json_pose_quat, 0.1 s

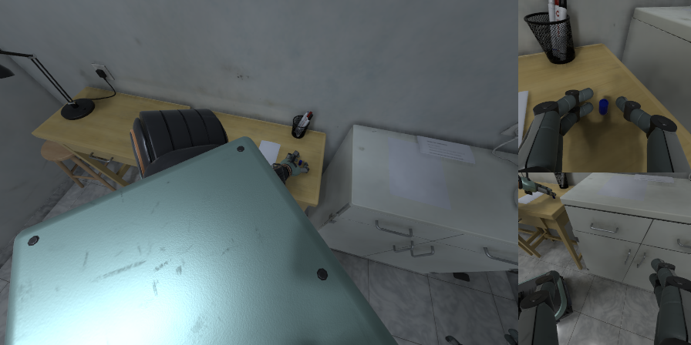R 497 -328 147, 37 70 -61, 90 -44 4, 126, tips 0 -75 146, 12 74 147, -12 74 147. L 484 372 33, 81 27 -51, 32 -95 0, 32, tips 0 25 146, 12 -24 146, -12 -24 146. Camera 85 57 741, 25 44 -86, 87 -50 0
{"right": {"position": [0.497, -0.328, 0.147], "rotation": [0.220, -0.757, -0.480, -0.384], "gripper": 0.126, "thumb": [0.000, -0.075, 0.146], "index": [0.012, 0.074, 0.147], "middle": [-0.012, 0.074, 0.147]}, "left": {"position": [0.484, 0.372, 0.033], "rotation": [0.079, -0.858, -0.142, -0.487], "gripper": 0.032, "thumb": [0.000, 0.025, 0.146], "index": [0.012, -0.024, 0.146], "middle": [-0.012, -0.024, 0.146]}}

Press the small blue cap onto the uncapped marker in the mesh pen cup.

{"right": {"position": [0.497, -0.328, 0.146]}, "left": {"position": [0.484, 0.372, 0.023], "rotation": [0.079, -0.859, -0.142, -0.486], "index": [0.012, -0.024, 0.147], "middle": [-0.012, -0.024, 0.147]}}
